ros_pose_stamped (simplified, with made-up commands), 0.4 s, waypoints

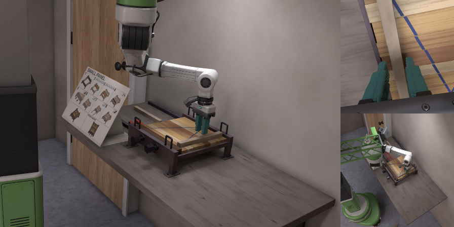R 683 57 152, 0 0 -100, -25 97 0, 30. Base. Camera -175 -1394 842, 41 84 -35, 91 -40 8
pose: {position: {x: 0.6830, y: 0.0572, z: 0.1520}, orientation: {x: -0.125, y: 0.992, z: 0.001, w: 0.000}}
gripper: {position: 0.0300}
base: {forward: 0.0000, left: 0.0000, turn_left: 0.000}

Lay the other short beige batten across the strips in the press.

pose: {position: {x: 0.6833, y: 0.0567, z: 0.1526}, orientation: {x: -0.125, y: 0.992, z: 0.001, w: 0.000}}
base: {forward: 0.0000, left: 0.0040, turn_left: 0.003}
